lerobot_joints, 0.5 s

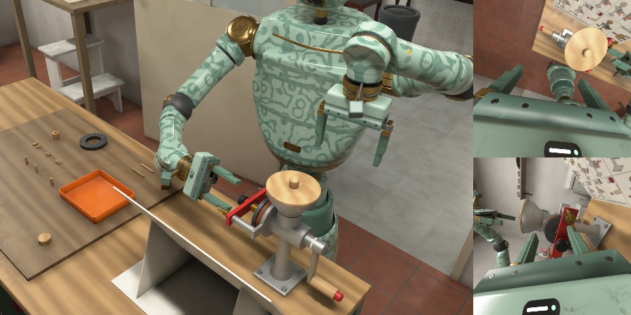R joints 55 22 -51 77 -62 48 -28, 575 30 187, 18 98 0, 42 -7 -91, 58. L joints 127 38 -95 73 163 -140 92, 527 266 380, 0 0 -100, 0 -100 0, 110. Torso joints 329. Base. Camera 1299 457 879, -71 -41 -57, -52 85 4
{"right_j1.pos": 55.0, "right_j2.pos": 21.9, "right_j3.pos": -51.1, "right_j4.pos": 76.8, "right_j5.pos": -62.4, "right_j6.pos": 48.4, "right_j7.pos": -27.7, "right_grip.pos": 52, "left_j1.pos": 126.7, "left_j2.pos": 37.7, "left_j3.pos": -95.2, "left_j4.pos": 73.3, "left_j5.pos": 162.8, "left_j6.pos": -139.7, "left_j7.pos": 91.5, "left_grip.pos": 100, "t1.pos": 328.9, "forward.pos": 0.0, "left.pos": 0.0, "turn_left.pos": 0.0}

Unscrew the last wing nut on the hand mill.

{"right_j1.pos": 59.0, "right_j2.pos": 17.9, "right_j3.pos": -50.4, "right_j4.pos": 64.3, "right_j5.pos": -61.4, "right_j6.pos": 56.1, "right_j7.pos": -35.0, "right_grip.pos": 53, "left_j1.pos": 126.8, "left_j2.pos": 37.7, "left_j3.pos": -95.3, "left_j4.pos": 73.4, "left_j5.pos": 162.9, "left_j6.pos": -139.7, "left_j7.pos": 91.6, "left_grip.pos": 100, "t1.pos": 328.8, "forward.pos": 0.1, "left.pos": 0.0, "turn_left.pos": 0.0}
